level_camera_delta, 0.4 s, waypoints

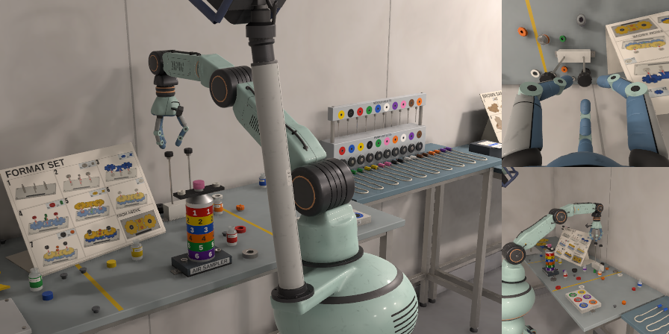R -271 433 1827, -1 100 0, -100 -1 -9, 43, tips 0 -30 146, 25 14 146, -26 15 146. Base. Camera 1539, -1 27 96, 100 2 0

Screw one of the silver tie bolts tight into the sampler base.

R500532501500500500478t500512500i491495500m509494500 B500500500
